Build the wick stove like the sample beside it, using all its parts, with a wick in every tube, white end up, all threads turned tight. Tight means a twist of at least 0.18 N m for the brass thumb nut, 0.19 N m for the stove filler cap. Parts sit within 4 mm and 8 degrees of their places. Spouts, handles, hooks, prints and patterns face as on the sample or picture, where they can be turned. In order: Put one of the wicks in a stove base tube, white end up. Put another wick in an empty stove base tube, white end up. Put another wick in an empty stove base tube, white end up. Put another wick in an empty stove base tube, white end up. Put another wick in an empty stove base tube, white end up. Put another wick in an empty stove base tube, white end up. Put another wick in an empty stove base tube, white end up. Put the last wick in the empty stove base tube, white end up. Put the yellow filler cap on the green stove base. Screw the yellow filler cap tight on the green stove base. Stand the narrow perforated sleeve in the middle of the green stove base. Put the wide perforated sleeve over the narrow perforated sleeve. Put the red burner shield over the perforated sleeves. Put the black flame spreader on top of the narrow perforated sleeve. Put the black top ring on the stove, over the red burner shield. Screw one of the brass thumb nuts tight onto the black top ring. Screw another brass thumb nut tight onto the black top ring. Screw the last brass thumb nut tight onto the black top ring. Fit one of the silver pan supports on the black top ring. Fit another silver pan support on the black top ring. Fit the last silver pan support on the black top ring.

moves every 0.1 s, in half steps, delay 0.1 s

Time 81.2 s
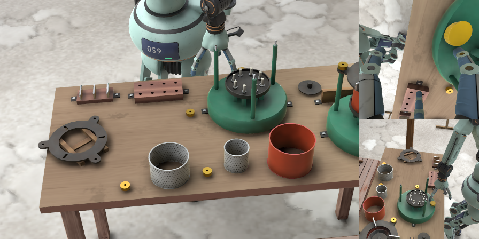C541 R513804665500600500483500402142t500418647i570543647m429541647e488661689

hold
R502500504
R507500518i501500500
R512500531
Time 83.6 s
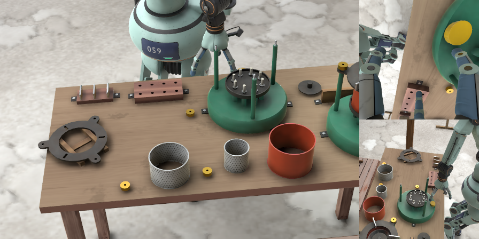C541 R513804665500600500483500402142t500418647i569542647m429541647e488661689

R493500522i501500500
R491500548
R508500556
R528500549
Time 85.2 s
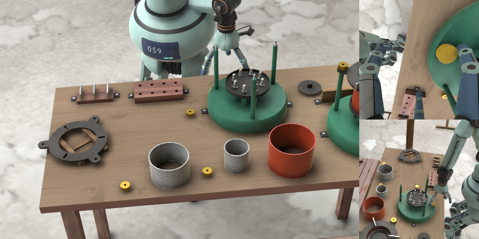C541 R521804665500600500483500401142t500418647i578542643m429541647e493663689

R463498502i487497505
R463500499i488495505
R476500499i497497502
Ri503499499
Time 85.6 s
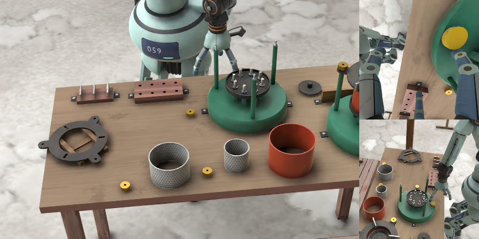C541 R514804665500600500483500402142t500418647i566542648m429541647e489662689

Ri505500498
hold
R500496500t500506500i497497499m505497500
R500478500498496499500t500512500i490494500m511494500
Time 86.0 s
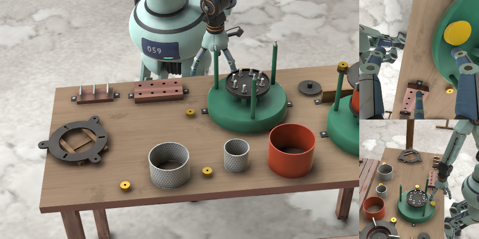C541 R513804665500600500483500402142t500418647i570541647m429541647e488661689

R503460500496490499500t500512500i490494500m510494500
R508460499494484498500t500509500i490494500m509495500
R516472499494480498500t500506500i490494500m510495500
R521484496494480498500t500505500i490494500m510495500
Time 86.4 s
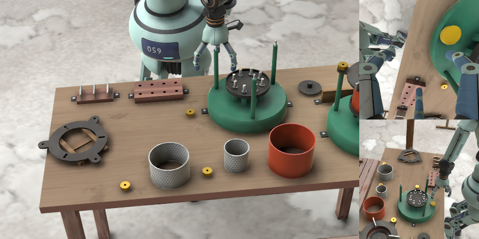C541 R514798664501600497490497401120t500432647i558534647m441534647e485657695

R525494494494482498500t500505500i490494500m509494500
R526498495494482498500t500507500i490494500m509494500
R526500495492482497500t500508500i490494500m510494500
R525500494491482498500t500509500i490494500m510494500
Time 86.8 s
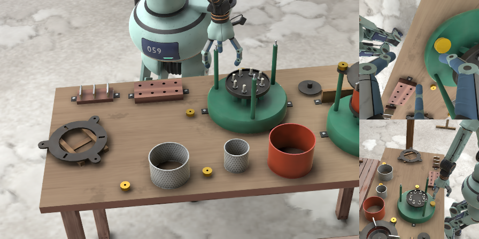C541 R519795663503600493504493400097t500439647i546527647m452527647e486657697

R524500495493482500500t500509500i490494500m510494500
R526500495494482498500t500508500i489494500m511494500
R526500495494482498500t500508500i489494500m511494500
R525500494493482500500t500511500i491495500m511494500
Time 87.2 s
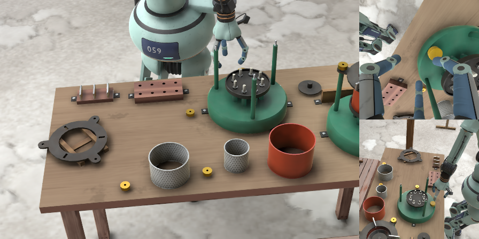C541 R525795662506599488518487402070t500450647i534519647m465520647e488657697

R526500495493484500500t500512500i495497500m505497500
R526502495493484500500t500513500i497498500m504497500
R525502496493482500500t500506499m502499499
R525500494492482501500t500508497i488493495m513493495
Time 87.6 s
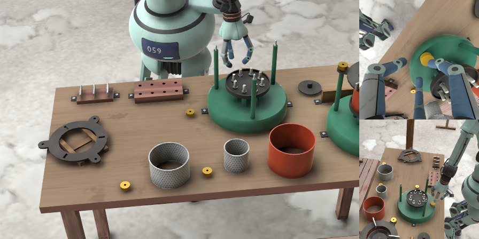C541 R530796661507598484530482406048t500464647i525515647m474515647e491658697

R524500495492484501500t500505500i499500500m501500500
R514500498496490499500t500508498i491495496m508495497
Rt500501501i505503502m495503502
hold
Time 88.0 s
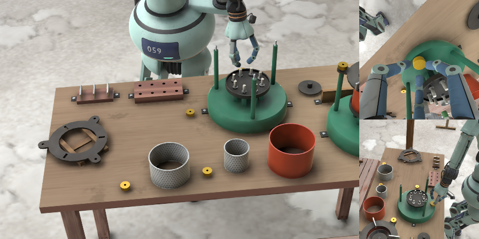C541 R535796660509597480541478411033t500472646i519511645m480512645e493659696

hold
R500516493t500497501i505503501m496503501
R501534486
R502542484t500498500m498501500
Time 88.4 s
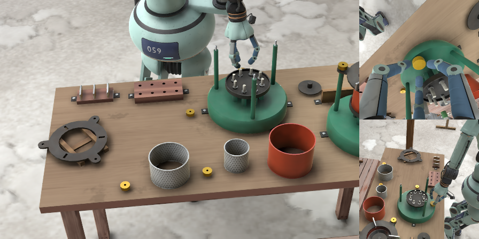C541 R535797659509597480541478412040t500471646i524514647m476514647e494659695

R501538488
R501522496
R500506500
R500500500
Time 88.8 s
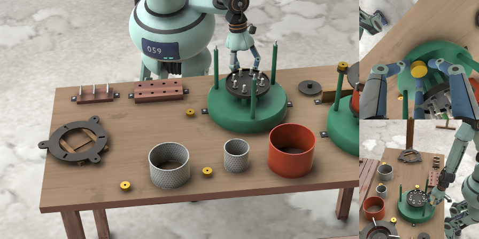C541 R535805657509598480541478411045t500469647i526515647m474515647e499664690

hold
hold
Rt500505500i495497500m504497500
hold
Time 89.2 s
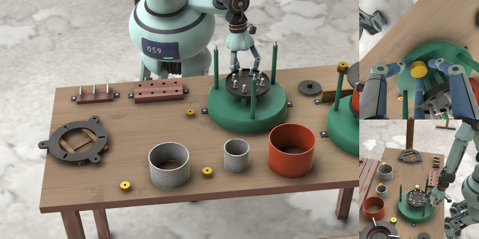C541 R535805657509598480541478411044t500470647i526515647m474515647e499664690

Rt500505500i495497500m504497500
Rt500505500i495497500m505498500
Rt500501500i495497500m505498500
Rt500499500i498498500m501500500
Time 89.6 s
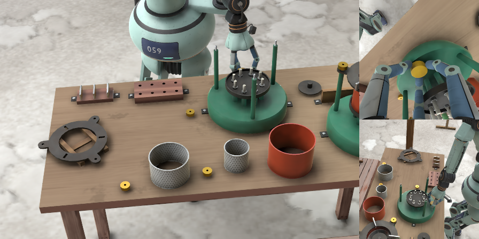C541 R535805657509598480541478411033t500475647i520512647m479512647e499664690

Rt500512495i485491492m515491493
Rt500525488i472484481m528484482
R500500500500502500500t500526487i470483479m530483480
R500498500500516500500t500522489i473484482m527485483
R503498500498530499500
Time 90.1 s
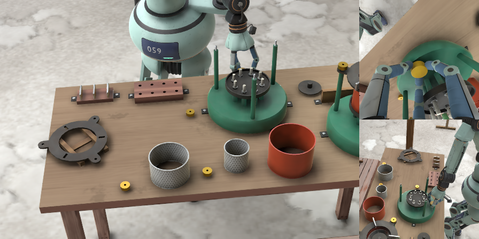C541 R535805657509598480540478411029t500477646i519511646m480511646e499664689

R503498500498536499500t500524488i469483479m529482480
R503498500498538499500t500527485i466481475m532480476
R503498500500538500500t500530483i463480471m535478472
R503498500500536500500
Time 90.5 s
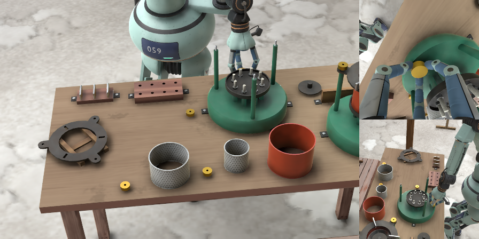C541 R535805657504598478517478404028t500477646i519510646m481512646e501665690

R503498500497536500500i463482471m534477472
R503498500497538500500t500529484i462483472m533476472
R503496500500538500500
R503496500500536500500i461485472m532474472
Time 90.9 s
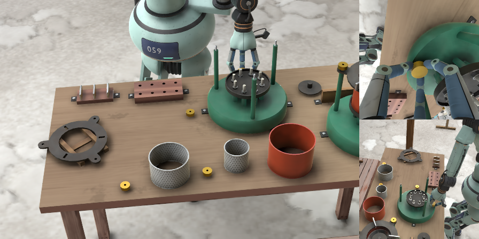C541 R535805657498598478490478403028t500478645i520508646m483514646e503666690

R503496500497536500500
R503496500497534500500
R501496498497524500500t500528484i460488472m531471471
R500496500
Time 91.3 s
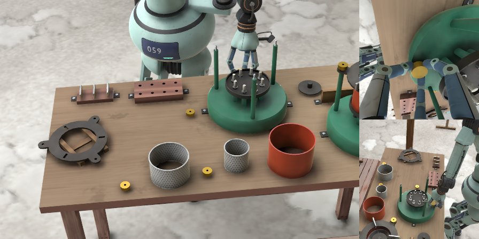C541 R536805657492598480465478409028t500479645i520506646m484516646e505667690

Ri459491472m529468471
hold
R500496500499500502500t500521489i466490479m527474477
R500496500499488502500t500508497i488497495m509491495
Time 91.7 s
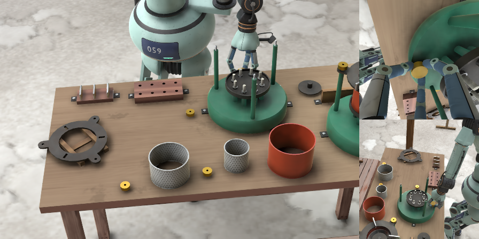C541 R536805657492598480463478410028t500479645i520505645m484516646e505667690

R498496499499478502500t500499500i501500500m499501500
R498498499499472502500t500497500i503501500m498502500
R500498500500472500500t500496500i504502500m497503500
R499500502500482500500t500494500i506506500m493501499
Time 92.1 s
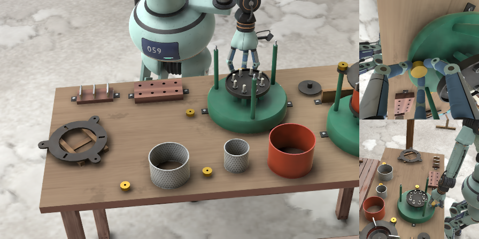C541 R536805657495597478479478405034t500475646i523507646m481518647e504666690

R499500502t500494501i504507501m493499500
Rt500497501i502506501m495498500
Rm498498500
R500498500i500502500
